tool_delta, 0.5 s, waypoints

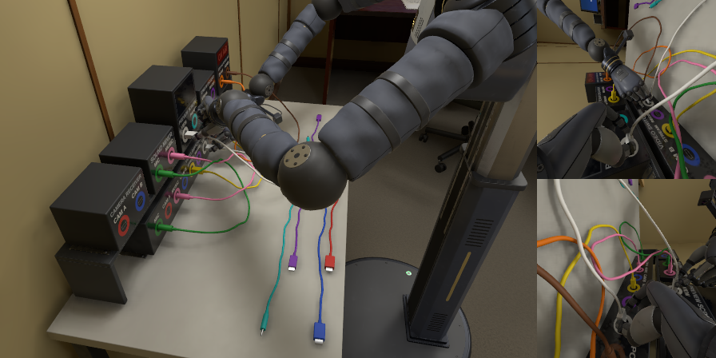R -163 620 955, -73 69 3, -9 -5 -100, 5, tips 18 33 123, 15 62 125, 7 45 63, -10 43 56, -22 42 51. L -177 506 835, -73 66 17, -24 -1 -97, 6, tips 15 -33 124, 16 -62 126, 6 -45 63, -10 -43 56, -22 -42 51. Base. Camera 673, 0 61 79, 100 0 0

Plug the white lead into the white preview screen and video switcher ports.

R494500507504500505495t501531486i507468484m500500500r500500500l501499500 L497501505500500500494t501467485i507535482m500500500r500500500l501501501 B500500500
